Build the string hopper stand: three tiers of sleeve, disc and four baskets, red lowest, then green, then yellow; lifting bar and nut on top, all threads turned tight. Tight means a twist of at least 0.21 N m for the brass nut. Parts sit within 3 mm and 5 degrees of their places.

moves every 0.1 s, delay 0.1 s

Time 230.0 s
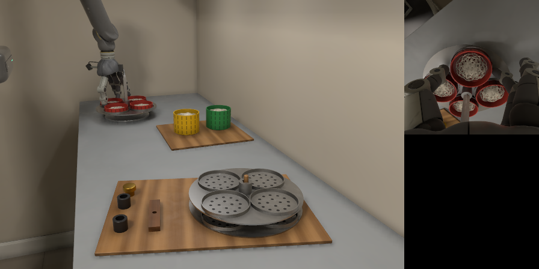C519 R400591626500600500525500597100t500436676i530608669m500559678r470608669e385451558

R500494500i500512491r500512492
R500491499i500511491r500511491
R500489499i500508494r500506494
R500489500i500505496
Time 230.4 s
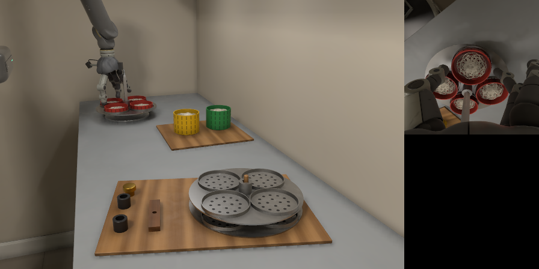C519 R400588626500600500525500597103t500436676i530620660m500562678r470618663e385450557

R500491500r500503498
R500495500
Ri500502498r500505496
Rr500505495
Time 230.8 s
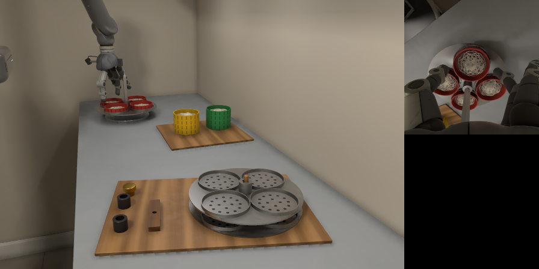C519 R400585626500600500525500597103t500436676i530622660m500562678r470620661e384448556

Ri500504496
Rr500503497
Rr500503497
Ri500504496r500503497
Ri500503497r500503497
R499499498t500504500m500496500r500505496
R495495490500499501500t500512500m500488500
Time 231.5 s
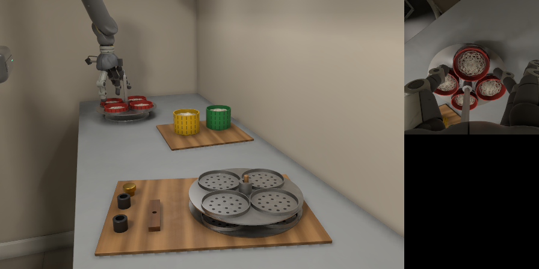C519 R400585626500600500525500597103t500436676i530622660m500562678r470619662e384448556

R491491479501499502500
R489491465501499503500t500509500m500488500
R488494454501498504500t500505500m500488500
R490497448501499505500t500504500m500488500
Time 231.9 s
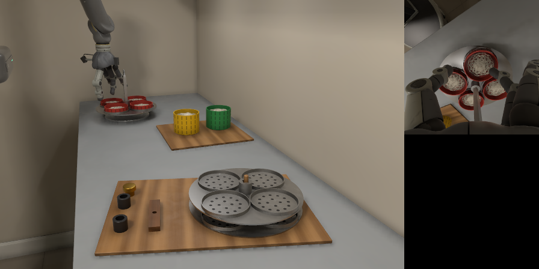C519 R397582617497600501523500597081t500446676i530621660m500550678r470623659e385441550

R494498446500500506500t500508500m500488500
R497499446500501506500t500511500m500488500
R501500445501501506500t500512500m500495500
R503501445501502506500t500512500m500494500
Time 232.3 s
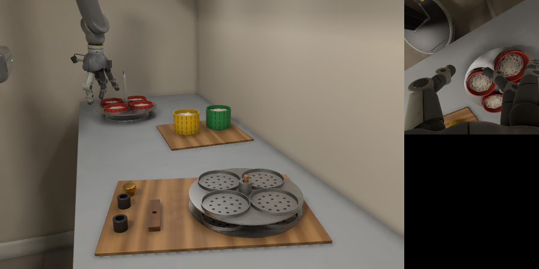C519 R393581593490599503523499597060t500453676i530621660m500536678r470623659e389431536

R506501446500503505500t500504500m500498500
R509502446500503505500t500503499i500502498m500492498r500499500
R510502447501503505500t500504500i500504497m500498500r500502498
R512503447501503505500t500506500
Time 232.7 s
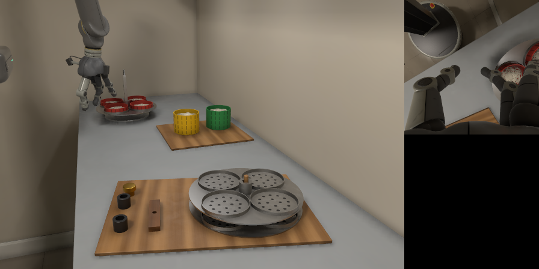C519 R395582569483598505526499597046t500462676i530621661m500530678r470622659e396427520

R514502447500504505500t500505500m500502501
R516502448500505505500t500502499i500501499m500497499r500503497e516502454
R517503449501505504500t500502500i500501499m500501500r500504496
R518503448501505504500m500501500
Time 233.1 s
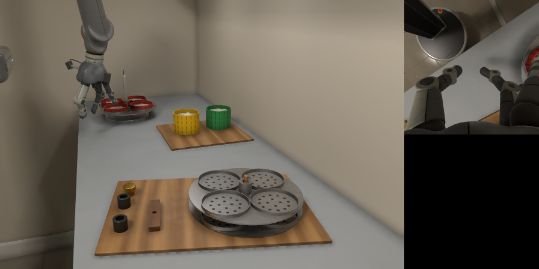C519 R401583546476597508532500595039t500467676i530624657m500529678r470622660e403426500

R519503449501505504500
R520503450501506504500r500503497
R521503450501506504500
R522502450501506503500
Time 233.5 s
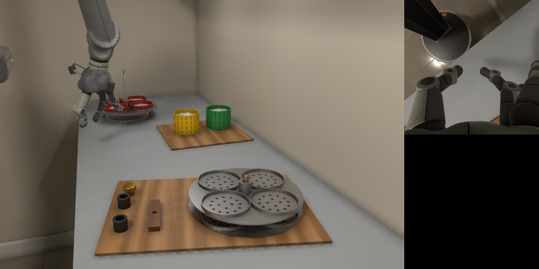C519 R409584523472595513540499592039t500468676i530625657m500530678r470621660e406428479

R523503450501506503500
R523503451500506503500r500503497
R524503451500507503500
R525503452501507503500
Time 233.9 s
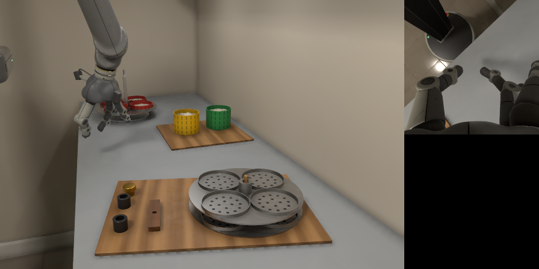C519 R419585501468593518548499588039t500468676i530625657m500530678r470620661e406432462

R525503452501507503500r500503497
R525503452501507502500
R525503452501508502500r500503497
R525503452501508502500r500507494
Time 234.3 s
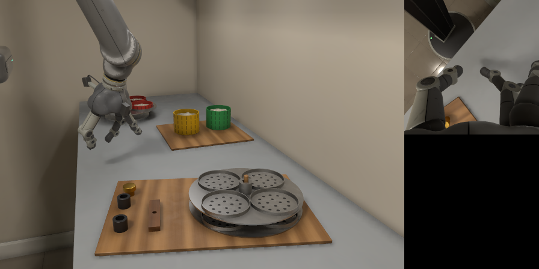C519 R430586480467591524557500582039t500468676i530625657m500530678r470618663e405437449

R526503452502508502500
R526504452502508502500r500508493
R525504452501508502500r500503497
R525504452501508502500
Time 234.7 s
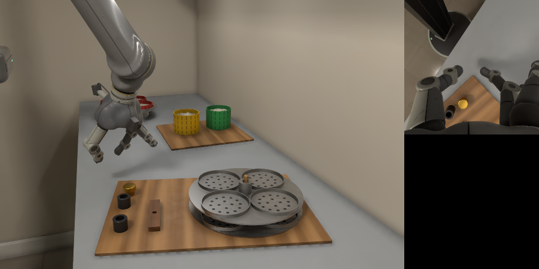C519 R441587458467589531567499574039t500468676i530625657m500530678r470624658e405446438

R524505453501509501500
R522507454501509501500
R519508457501508501500
R514508467501507501500
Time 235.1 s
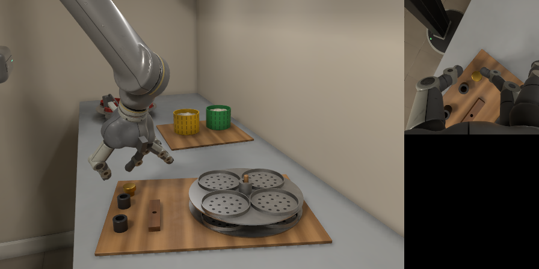C519 R451590437469588537576500564039t500468676i530625657m500530678r470624657e407457430

R509507477501505500500
R504504489
hold
R500500501499500500500
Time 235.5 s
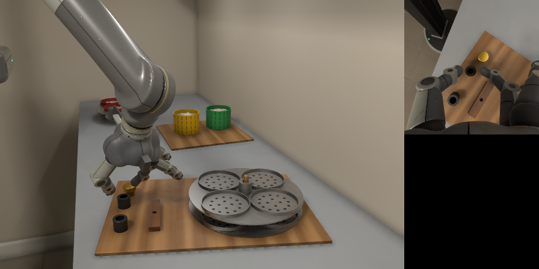C519 R455593426471586541581499559039t500468676i530625657m500530678r470625657e408466425

hold
hold
R500508500e500507496
R500516500
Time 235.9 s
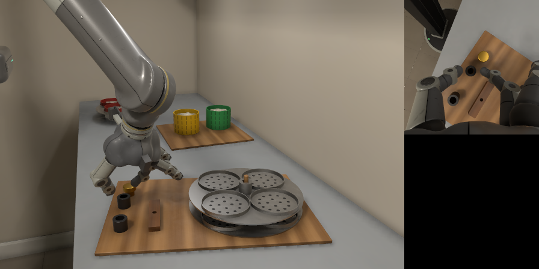C519 R456593426471587540581500559039t500468676i530625657m500530678r470625657e408466426

R500518500
R500515500
R500508500
R500503500
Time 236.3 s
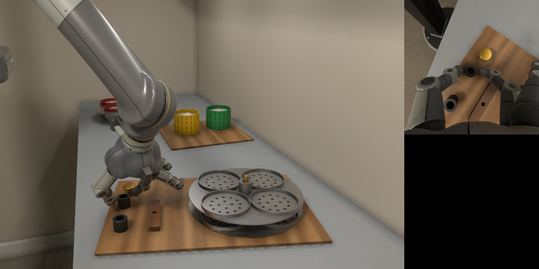C519 R456600426471587541581500559039t500468676i530625657m500530678r470625657e409471424

hold
hold
Rt500504500m500496500
R500500500t500505500m500495500
Rt500505500
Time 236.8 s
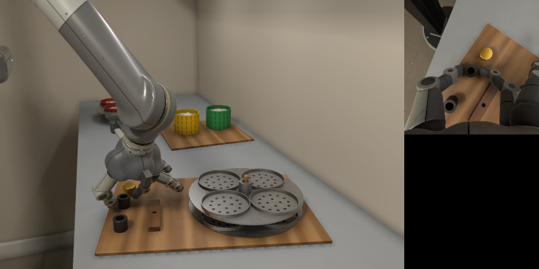C519 R456600426471587540581500559036t500469676i530625657m500528678r470625657e409472424

Rt500505500m500495500
R500500500t500505500m500495500
Rt500505500m500495500
Rt500502499i500499501m500497499r500499501
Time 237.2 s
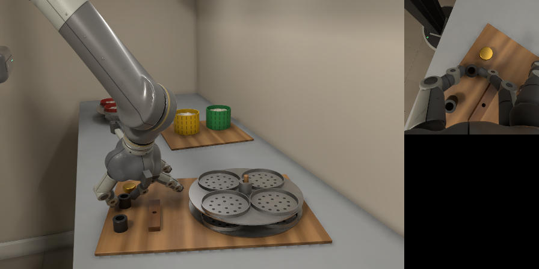C519 R456600426471587540581500559026t500474676i530625657m500524678r470625657e409472424

Rt500502499i500494505m500496498r500494505
Ri500493506r500493506
R500499500t500504499i500493506m500494498r500492506
R500493500i500493505r500492506
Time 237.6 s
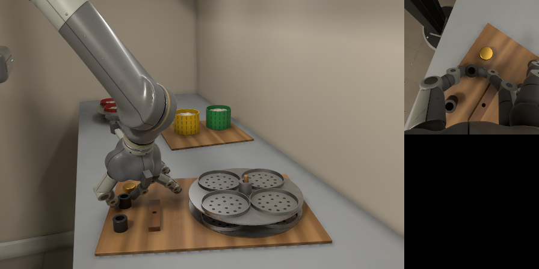C519 R456601426471587540581500559026t500474676i530619661m500523678r470619661e409472424

R500486501
R499478504i500496503m500495499r500495503
R498472509500500501500i500497502r500497502
R496468521
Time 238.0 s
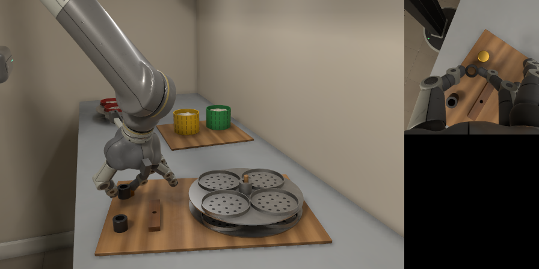C519 R455593427471587540581500558026t500475676i530613666m500524678r470612667e408467425

R494468534
R493472542
R492478547
R491483549
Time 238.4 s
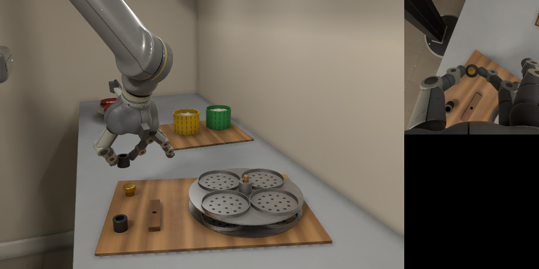C519 R453580443471587540581500559026t500475676i530611667m500524678r470611667e405453431

R492485550
R492486551
R491488551
R491489550
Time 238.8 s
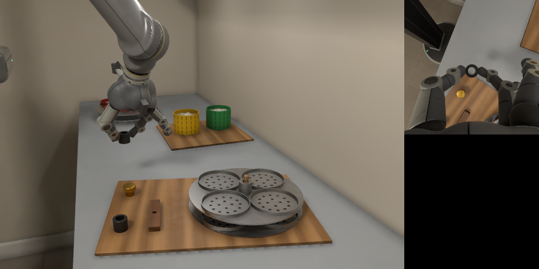C519 R449574465471587540581501559026t500475676i530611667m500524678r470611667e403442440

R491489550e497486516
R491488551
R491488551
R491489551
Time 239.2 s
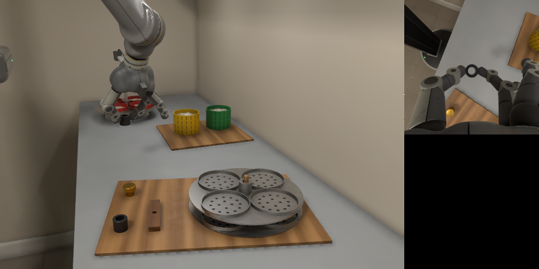C519 R445569488470587540581501559026t500475676i530611667m500524678r470611667e402435449

R492489551
R492488550
R491488551
R491488551
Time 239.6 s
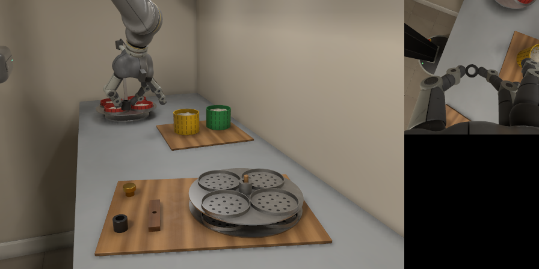C519 R442564511470587540581501559026t500475676i530611667m500524678r470611667e402429459

R491489551
R491488550
R491488550
R491488551
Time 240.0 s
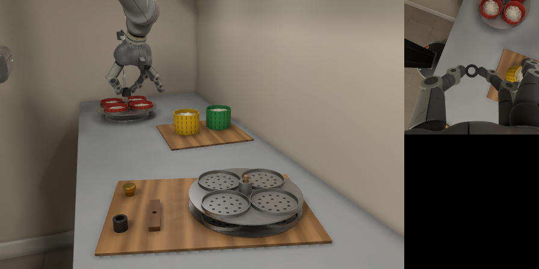C519 R438559533470587540581501559026t500475676i530611667m500524678r470611667e402426469

R491488551
R491488550
R491488550
R491488550
